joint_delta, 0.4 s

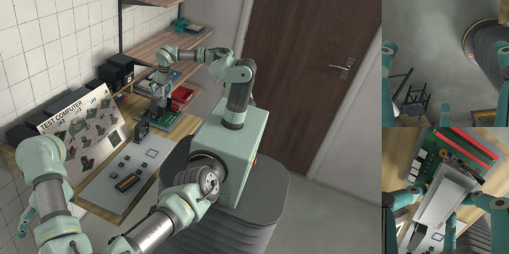R joints 102 66 -109 85 -115 97 -10, 497 -488 150, 4 0 -100, -100 3 -4, 49, tips 0 -39 146, 19 22 143, -19 23 143. L joints 139 80 -114 119 -123 138 -85, 329 427 307, 0 0 -100, 30 -95 0, 142, tips 0 82 147, 71 -41 147, -71 -41 147. Torso joints 367. Base. Camera -89 765 1011, 24 -76 -60, -92 -38 12

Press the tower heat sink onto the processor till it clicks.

R500500500500500500500521t500497500i518500504m481500504 B500500500
